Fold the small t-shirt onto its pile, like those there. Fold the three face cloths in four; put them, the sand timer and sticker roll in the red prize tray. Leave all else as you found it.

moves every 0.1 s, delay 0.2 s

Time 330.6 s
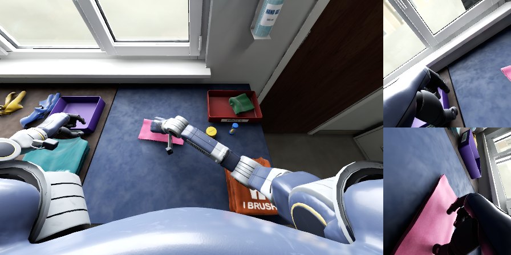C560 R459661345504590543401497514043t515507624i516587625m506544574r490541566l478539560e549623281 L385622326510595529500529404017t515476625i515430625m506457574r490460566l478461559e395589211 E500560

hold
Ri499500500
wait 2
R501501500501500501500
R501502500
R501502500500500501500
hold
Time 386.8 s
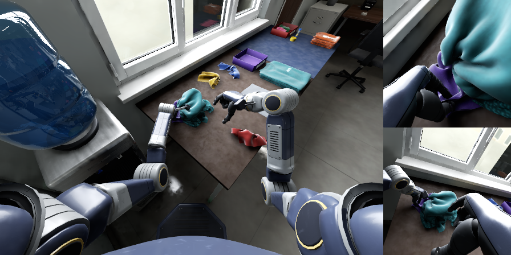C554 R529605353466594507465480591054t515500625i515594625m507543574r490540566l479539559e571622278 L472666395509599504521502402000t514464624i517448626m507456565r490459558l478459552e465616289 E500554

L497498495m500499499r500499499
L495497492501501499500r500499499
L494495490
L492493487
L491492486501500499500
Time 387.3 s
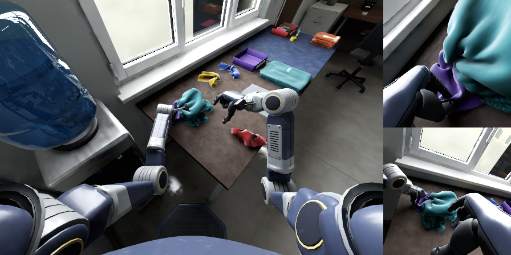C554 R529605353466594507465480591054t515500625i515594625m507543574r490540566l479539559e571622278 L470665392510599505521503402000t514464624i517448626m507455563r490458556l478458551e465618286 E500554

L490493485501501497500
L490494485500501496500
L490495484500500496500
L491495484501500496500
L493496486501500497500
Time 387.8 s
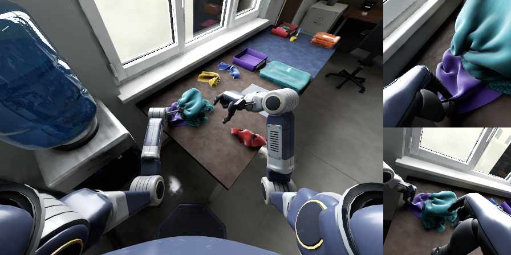C554 R529605353466594507465480591054t515500625i515594625m507543574r490540566l479539559e571622278 L466662385514599506520503402000t514464624i517448626m507455563r490457556l478458551e462622279 E500554

L494497489500500498500
L495498491500500498500t507458476
L496499493500500498500
hold
hold
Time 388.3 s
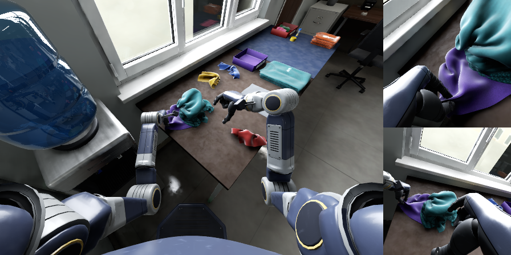C554 R529605353466594507465480591054t515500625i515594625m507543574r490540566l479539559e571622278 L463660379519598507521503402000t514464624i517448626m507455563r490457556l478458551e459625273 E500554

hold
L500499496
L499497491500501500500
L498496486
L498495482
L499493478500501500500
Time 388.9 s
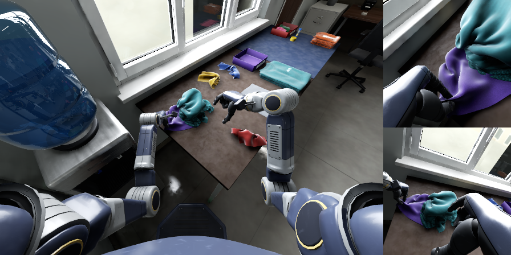C554 R529605353466594507465480591054t515500625i515594625m507543574r490540566l479539559e571622278 L462660377519598507520503402000t514464624i517448626m507455563r490457556l478458551e459626271 E500554

L499492475i510543470
L498491473500501500500
L499491473500502501500
L500491473500502501500
L500490474500502501500
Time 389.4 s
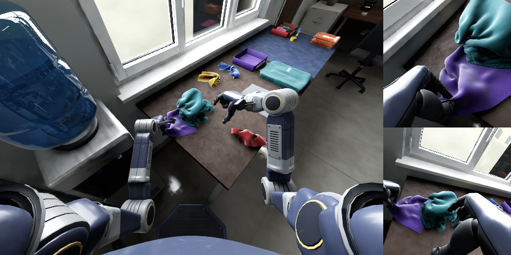C554 R529605353466594507465480591054t515500625i515594625m507543574r490540566l479539559e571622278 L461656365519598507519504402000t514464624i517448626m507455563r490457556l478458551e455629260 E500554

L501490474500502501500
L501490474500502501500
L501489474500503502500
L502489475
L502490478500502501500
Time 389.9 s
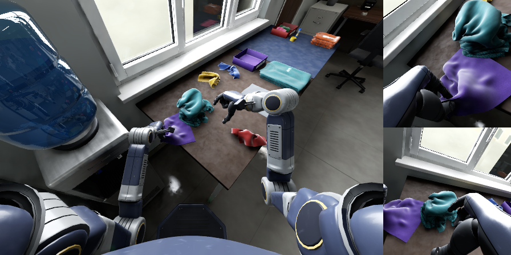C554 R529605354466594507465480591054t515500625i515594625m507543574r490540566l479539559e571622278 L462651351517598507515505401000t514464624i517448626m507455563r490457556l478458551e449630249 E500554

L502492482500502501500
L502493486
L501495490
hold
L500499498
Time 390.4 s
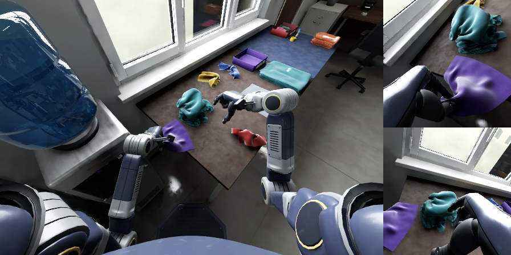C554 R529605354466594507465480591054t515500625i515594625m507543574r490540566l479539559e571622279 L463646340515599507512505401000t514464624i517448626m507455563r490457556l478458551e444630241 E500554

hold
hold
hold
hold
hold
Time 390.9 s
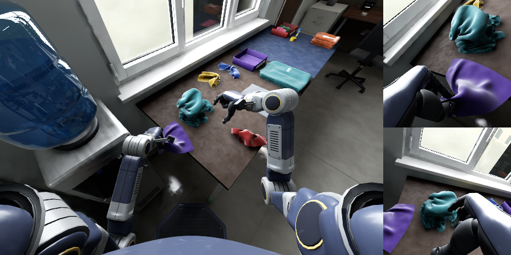C554 R529605354466594507465480591054t515500625i515594625m507543574r490540566l479539559e571622279 L463645339515599507512505401000t514464624i517448626m507455563r490457556l478458551e443630240 E500554

hold
hold
hold
hold
L501497495500501501500
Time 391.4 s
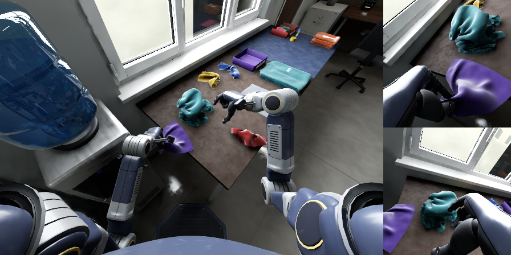C554 R529605354466594507465480591054t515500625i515594625m507543574r490540566l479539559e571622279 L463645339515599507512505401000t514464624i517448626m507455563r490457556l478458551e443630240 E500554

L502494491
L503491487500501501500
L504487484500501501500
L506482481500502502500
L507479480499502502500
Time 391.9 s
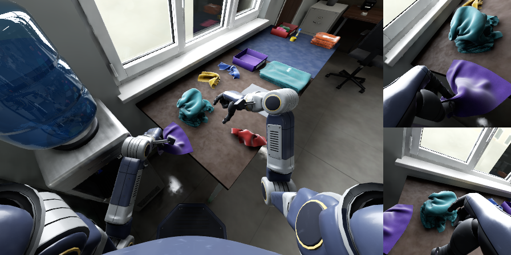C554 R529605354466594507465480591054t515500625i515594625m507543574r490540566l479539559e571622279 L464643336514599507511505401000t514464624i517448626m507455563r490457556l478458551e442629239 E500554

L508475482499502502500
L508472486500502502500
L507470491500503502500
L506469496499503503500
L507469501499503503500
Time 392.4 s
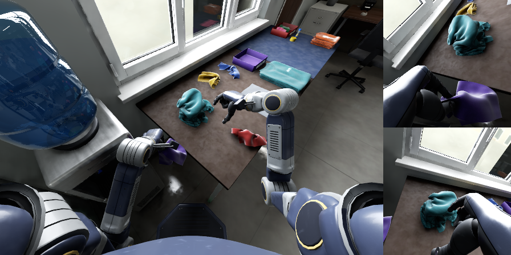C554 R529605354466594507465480591054t515500625i515594625m507543574r490540566l479539559e571622279 L468631327510599506507505400000t515464624i517448626m507455563r490457556l478458551e442630240 E500554

L509470504500502502500i510543470
L509475505500502502500e528495533
L507480506500502502500
L506485505
L504489503500501501500
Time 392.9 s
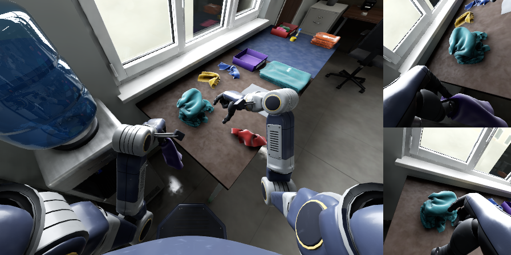C554 R529605354466594507465480591054t515500625i515594625m507543574r490540566l479539559e571622278 L471615328506600506503505400000t515464624i517448626m507455563r490457556l478458551e455629258 E500554

L501494501
hold
hold
hold
hold
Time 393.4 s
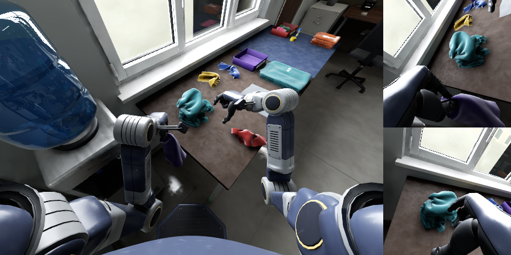C554 R529605354466594507465480591054t515500625i515594625m507543574r490540566l479539559e571622278 L473610330504600505501505400000t515464624i517448626m507455563r490457556l478458551e461627265 E500554

hold
hold
hold
hold
hold
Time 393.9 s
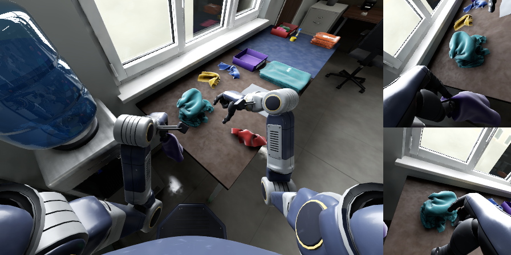C554 R529605354466594507465480591054t515500625i515594625m507543574r490540566l479539559e571622278 L473610330504600505501505400000t515464624i517448626m507455563r490457556l478458551e461627265 E500554

R500498499 L500498499
R500494499e500495501 L500494499e501494501
R499488499e500488500 L500488499e500488500
R499481499e500482500 L500482499e500482500
R500476499e501478503 L499477499e503478504
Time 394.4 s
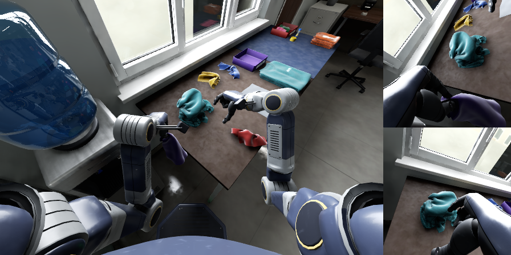C554 R529605354466594507465480591054t515500625i515594625m507543574r490540566l479539559e571621279 L473610330504600505501505400000t515464624i517448626m507455563r490457556l478458551e461627265 E500554

R500475498e501478504 L499475499e504477506
R499478499e500479502 L500477499e502479504
R499478499e500479502 L500478499e501479502
R499478499e501479501 L499479499e501479501
R500479499e500480500 L499479498e500480501
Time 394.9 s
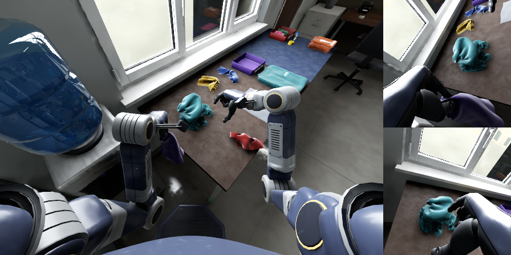C554 R529604354466594507465480591054t515500625i515594625m507543574r490540566l479539559e571621280 L473609330504600505501505400000t515464624i517448626m507455563r490457556l478458551e462627266 E500554

R500481499e499481499 L500481498e499481499
R499481499e500480500 L500480499e500480500
R499481499e500480499 L499481499e500480500
R500480499e500480499 L499481499e499480500
R500479498e500480500 L500480499e500480500
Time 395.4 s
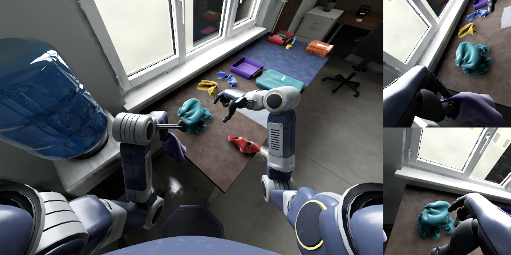C554 R529603354466594507465480591054t515500625i515594625m507543574r490540566l479539559e572621280 L473608330504600505501505400000t515464624i517448626m507455563r490457556l478458551e462627267 E500554

R499480498e500480500 L500480499e500480500
R499484499e499482497 L499484499e497481496
R500490499e498487496 L499490499e495486494
hold
hold
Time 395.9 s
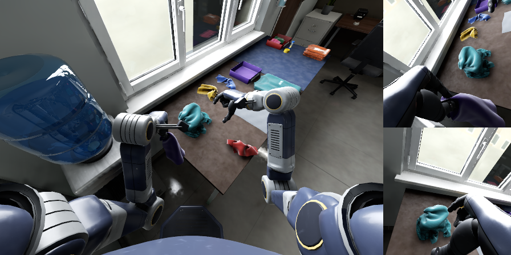C554 R529604354466594507465480591054t515500625i515594625m507543574r490540566l479539559e571621279 L473609330504600505501505400000t515464624i517448626m507455563r490457556l478458551e461627266 E500554

hold
hold
hold
hold
B499498500
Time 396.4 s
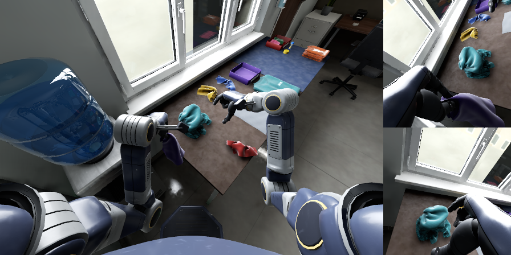C554 R529605354466594507465480591054t515500625i515594625m507543574r490540566l479539559e571622278 L473610330504600505501505400000t515464624i517448626m507455563r490457556l478458551e461627265 E500554

B496492500
B492484500
L503499497500500500500i510543470 B489475500
B485466500
B481459501
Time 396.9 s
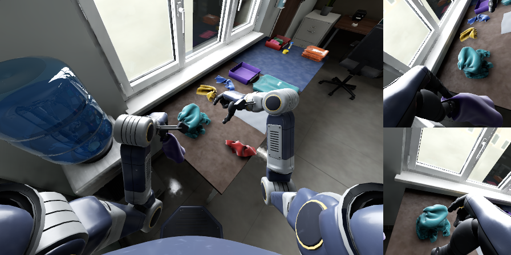C555 R529605353466594507465480591054t515500625i515594625m507543574r490540566l479539559e573622278 L474611329505600505501505400000t515464624i517448626m507455563r490457556l478458551e462627264 E500554

B478453501
B476448500
L500499499 B474444500
B473441501
B472439501
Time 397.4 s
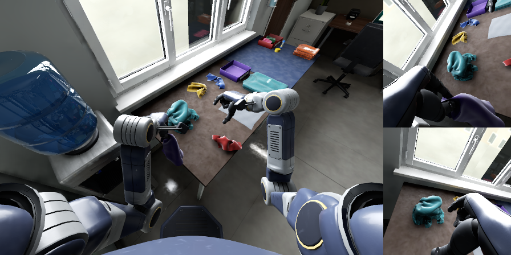C554 R529605353466594507465480591054t515500625i515594625m507543574r490540566l479539559e571622278 L474610329505600505501505400000t515464624i517448626m507455563r490457556l478458551e461627264 E500554

B471438500
B472439500
B473441501
B474444501
B476449500
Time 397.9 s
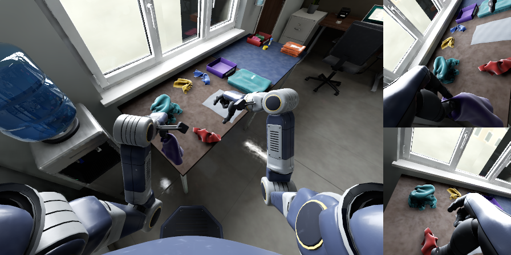C554 R529605354466594507465480591054t515500625i515594625m507543574r490540566l479539559e571622279 L473610330505600505501505400000t515464624i517448626m507455563r490457556l478458551e460627265 E500554

B479454500
B482461500
B485468500
B489476500
B493484501
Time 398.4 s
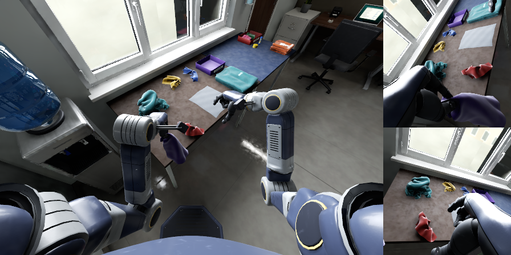C554 R528605354466594507465480591054t515500625i515594625m507543574r490540566l479539559e570622279 L473610330504600505501505400000t515464624i517448626m507455563r490457556l478458551e459627265 E500554

B497493500
B500498500
B503497500
B506494500
B509491500
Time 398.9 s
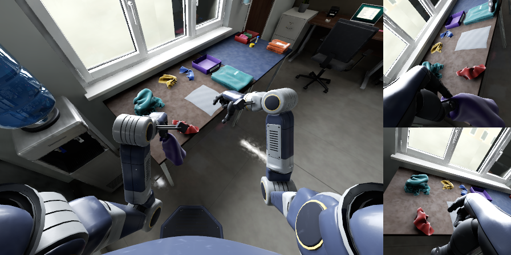C554 R528605354466594507465480591054t515500625i515594625m507543574r490540566l479539559e570621279 L473610330505600505501505400000t515464624i517448626m507455563r490457556l478458551e460627265 E500554

B512489500
B515486500
B517484500
B519481500
B522479500
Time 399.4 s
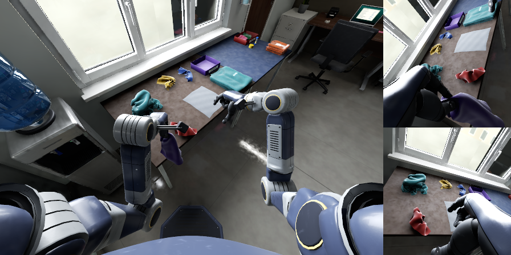C554 R529605354466594507465480591054t515500625i515594625m507543574r490540566l479539559e571622279 L473610330505600505501505400000t515464624i517448626m507455563r490457556l478458551e461627265 E500554

B525476500
B527474500
B530472500
B532469500
B534467500
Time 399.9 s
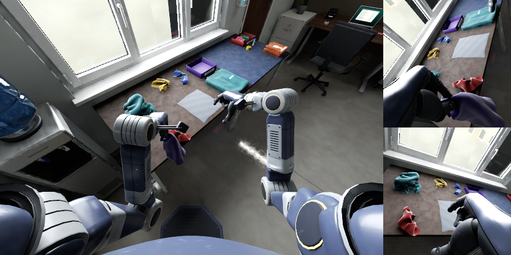C554 R529605354466594507465480591054t515500625i515594625m507543574r490540566l479539559e571622279 L474610330505600505501505400000t515464624i517448626m507455563r490457556l478458551e461627265 E500554

B536465500
B538464500
B540462500
B542460500
B544458500
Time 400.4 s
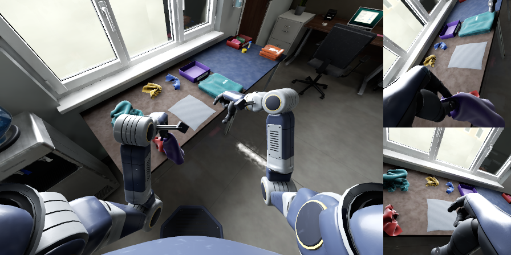C554 R529605354466594507465480591054t515500625i515594625m507543574r490540566l479539559e571622279 L473610330505600505501505400000t515464624i517448626m507455563r490457556l478458551e461627265 E500554

B545456500
Li510543470 B547455500
B548454500
B549453500
B550451500
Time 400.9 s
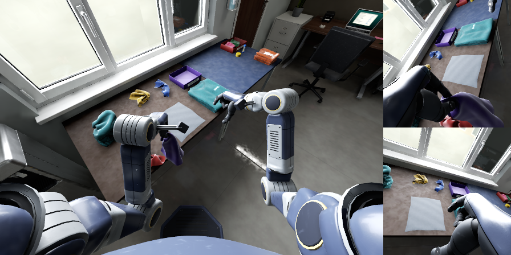C554 R529605354466594507465480591054t515500625i515594625m507543574r490540566l479539559e571622279 L473610330505600505501505400000t514464624i517448626m507455563r490457556l478458551e461627265 E500554

B552450500
B552450500
B553450499
B553449499
B554448500
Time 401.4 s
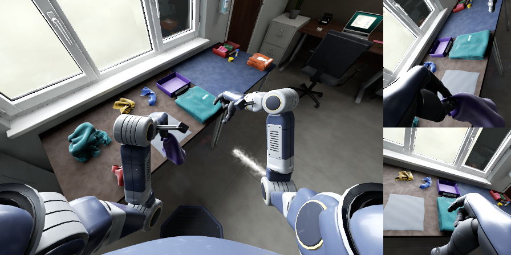C554 R529605354466594507465480591054t515500625i515594625m507543574r490540566l479539559e571622279 L473610330505600505501505400000t514464624i517448626m507455563r490457556l478458551e461627265 E500554

B554448500
B555448500
B554448500
B554448500
B554448500
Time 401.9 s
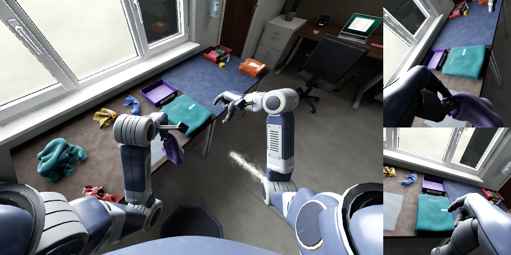C554 R529605354466594507465480591054t515500625i515594625m507543574r490540566l479539559e571622279 L473610330505600505501505400000t514464624i517448626m507455563r490457556l478458551e461627265 E500554

B554449500
B553449500
B552450500
B551451500
B550452500
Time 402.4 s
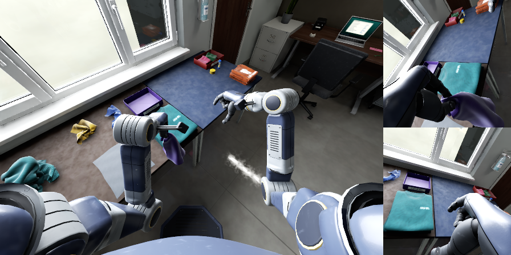C554 R529605353466594507465480591054t515500625i515594625m507543574r490540566l479539559e571622278 L473610330505600505501505400000t514464624i517448626m507455563r490457556l478458551e461627265 E500554

B549453500
B548454500
B547455500
B545457500
B543458500
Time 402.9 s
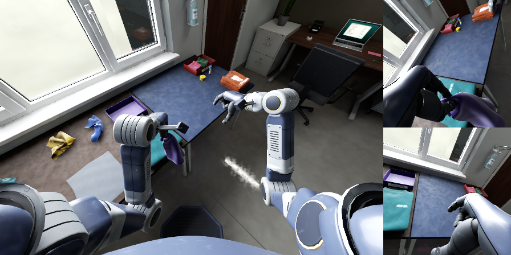C554 R529605353466594507465480591054t515500625i515594625m507543574r490540566l479539559e571622278 L473610329505600505501505400000t514464624i517448626m507455563r490457556l478458551e460627265 E500554

B541460500
B540462500
B538464500
B536465500
B534467500
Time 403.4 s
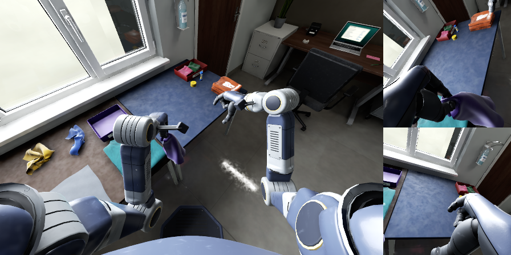C554 R529605353466594507465480591054t515500625i515594625m507543574r490540566l479539559e571622278 L473610329505600505501505400000t515464624i517448626m507455563r490457556l478458551e460627264 E500554

B532470500
B529472499
B526474499
B524477500
B522479501
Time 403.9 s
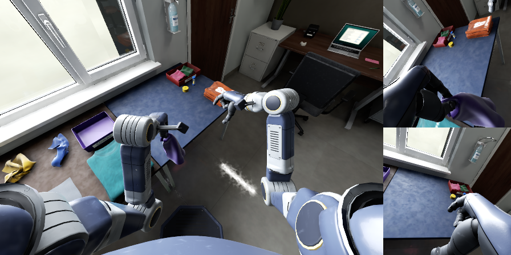C554 R529605353466594507465480591054t515500625i515594625m507543574r490540566l479539559e571622278 L473610329505600505501505400000t515464624i517448626m507455563r490457556l478458551e460627264 E500554

B520481500
B517484500
B514487500
B511489500
B508492500
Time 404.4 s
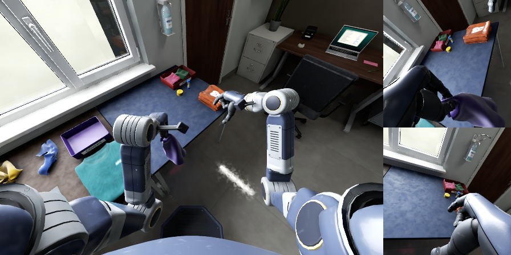C554 R529605353466594507465480591054t515500625i515594625m507543574r490540566l479539559e571622278 L473610329504600505501505400000t515464624i517448626m507455563r490457556l478458551e460627264 E500554

B506495500
B503497500
Li510543470 B502497501
B504494506
B508488513
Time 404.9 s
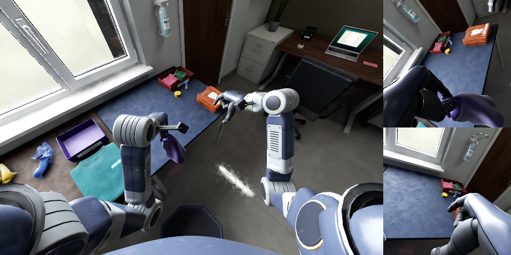C554 R529605353466594507465480591054t515500625i515594625m507543574r490540566l479539559e571622278 L473610329505600505501505400000t515464624i517448626m507455563r490457556l478458551e460627264 E500554

B513481520
B518475526
B523470532
B526464537
B530459543
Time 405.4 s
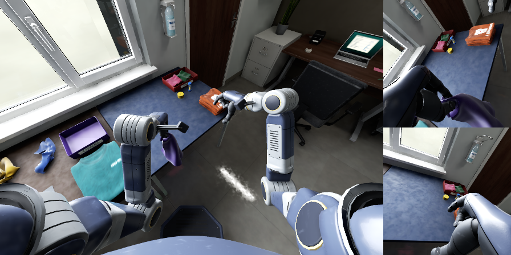C554 R529605354466594507465480591054t515500625i515594625m507543574r490540566l479539559e572622280 L474610330505600505501505400000t514464624i517448626m507455563r490457556l478458551e462627266 E500554

B533456548
B536453551
B538449554
B541447557
B542445559
